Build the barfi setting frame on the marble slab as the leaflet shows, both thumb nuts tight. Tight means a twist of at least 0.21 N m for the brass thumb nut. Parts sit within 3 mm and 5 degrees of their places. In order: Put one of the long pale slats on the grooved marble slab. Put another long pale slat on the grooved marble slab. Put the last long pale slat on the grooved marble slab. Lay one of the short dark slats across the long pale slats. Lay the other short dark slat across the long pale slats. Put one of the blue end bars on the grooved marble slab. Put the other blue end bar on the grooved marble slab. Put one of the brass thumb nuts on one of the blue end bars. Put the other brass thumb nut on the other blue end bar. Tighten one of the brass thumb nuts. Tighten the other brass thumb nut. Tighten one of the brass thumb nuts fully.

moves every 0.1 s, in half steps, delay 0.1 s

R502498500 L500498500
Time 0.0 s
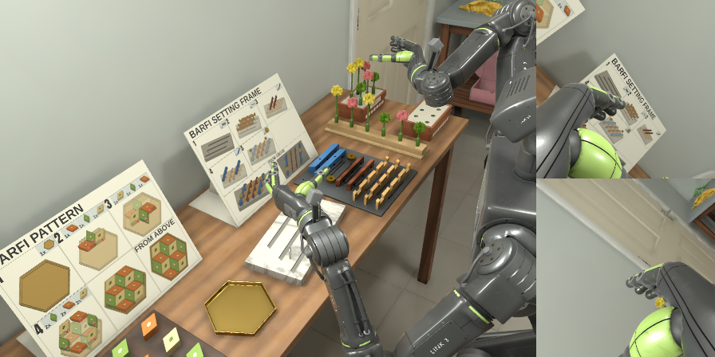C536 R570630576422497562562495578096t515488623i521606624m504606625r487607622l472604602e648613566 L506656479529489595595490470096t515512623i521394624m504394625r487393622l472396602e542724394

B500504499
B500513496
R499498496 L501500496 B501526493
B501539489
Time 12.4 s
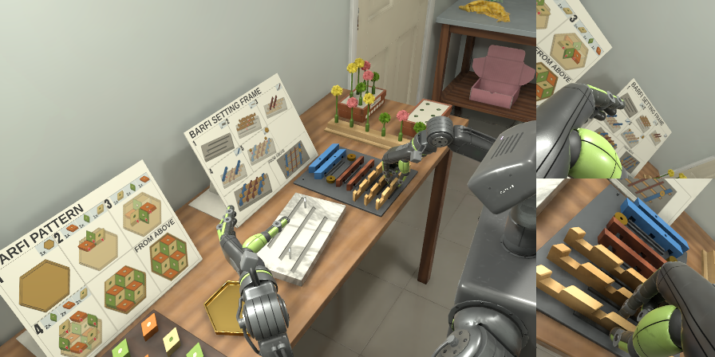C536 R577721548500600500419500559001t515535625i516557626m506544574r490540566l478539560e666703526 L483656441540489591591490459096t515512623i521394624m504394625r487393622l472396602e509724352

R498494500t502511496i502489495m500500497r500500497l501500497
R498472500t501513496i502488496
R498444498i502489496m500500497r500500497
R498424498m500500497r500500497l501500497
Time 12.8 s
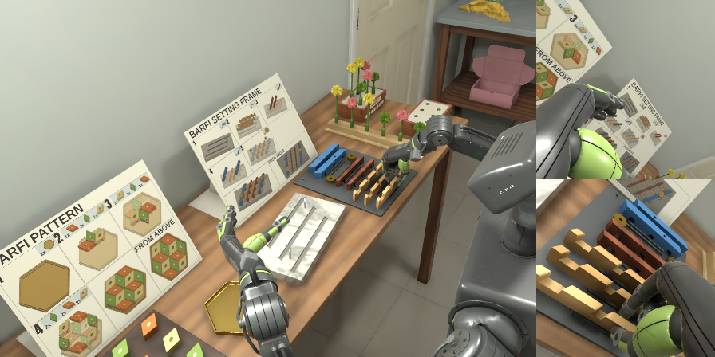C536 R577717548500600500419500559000t515536624i516556625m506544572r490540563l479539557e665700528 L483656441540489591591490459096t515512623i521394624m504394625r487393622l472396602e509724352

R491422494t502511496m500500497
R462436483500498500500m500500497r500500497
R432456470500496500500m500500497r500500497l500500498
R411478461500494500500
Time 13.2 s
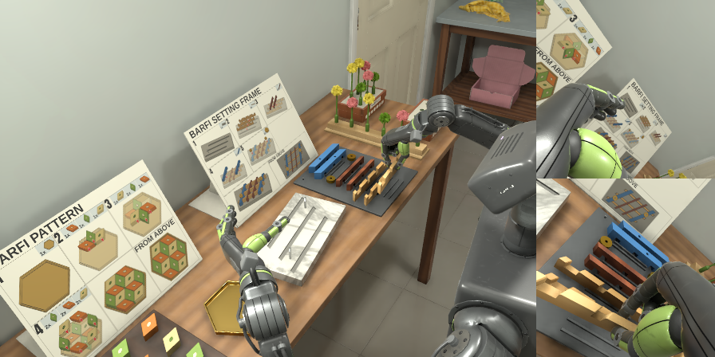C536 R572703545500600500419500558000t515536624i517556625m506544568r490540560l479539555e659683535 L483656441540489591591490459096t515512623i521394624m504394625r487393622l472396602e509724352

R404492457500494502500m500500497r500501497l500501498
R409498460500496502500e435380513
R419500464500496502500m500500497l500501499e432404507
R438500471500496502500e443436502
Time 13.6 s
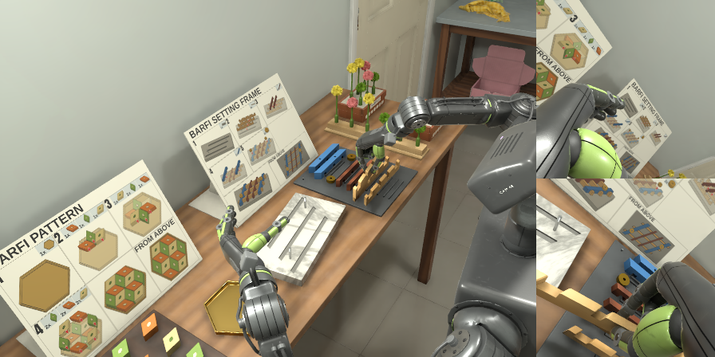C536 R552701537501600500417500556000t515536624i517556625m506544565r491541557l479540552e646657539 L483656441540489591591490459096t515512623i521394624m504394625r487393622l472396602e509724352

R455500478500496502500m500501498r499501499l500501499e455460500
R459498481
R453498478500496502500
R442498472r500502499l500501499
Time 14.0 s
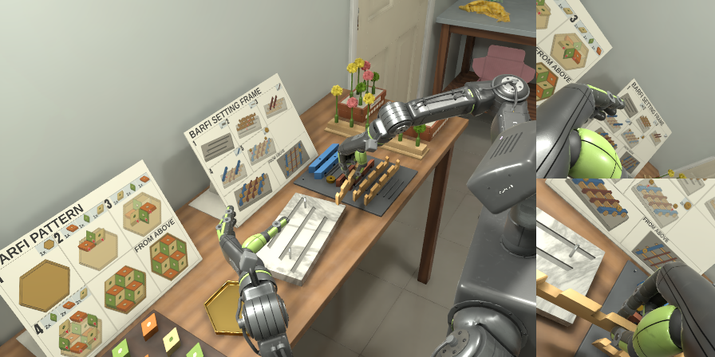C536 R542701533500600500416500554000t515536624i517556625m506545563r490541556l478541551e635648538 L483656441540489591591490459096t515512623i521394624m504394625r487393622l472396602e509724352

R438498469500496500500
R447498475
R461498481500498502500
R459498481500496502500
